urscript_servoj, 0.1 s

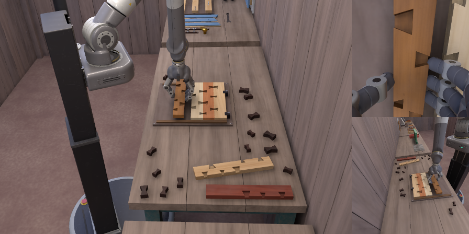R joints -8 45 2 134 57 0 -24, 408 75 61, 2 4 -100, 92 -40 0, 46, tips 0 -36 176, 30 34 178, 0 34 178, -30 34 178. Torso joints 956. Base. Camera -101 -1385 1077, 25 76 -60, 94 -34 -4
servoj([-0.1444, 0.7793, 0.0404, 2.3373, 1.0000, 0.0072, -0.4202])
rq_move(177)
set_thumb([0.000, -0.036, 0.176])
set_index([0.030, 0.034, 0.178])
set_middle([0.000, 0.034, 0.178])
set_ring([-0.030, 0.034, 0.178])
set_torso([0.956])
set_base([0.000, 0.000, 0.0000])

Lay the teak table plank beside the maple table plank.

servoj([-0.0849, 0.8064, 0.1025, 2.3357, 1.0039, -0.0624, -0.4078])
rq_move(202)
set_thumb([0.000, -0.016, 0.170])
set_index([0.030, 0.023, 0.176])
set_middle([0.000, 0.022, 0.176])
set_ring([-0.030, 0.022, 0.176])
set_base([0.000, 0.000, -0.0001])
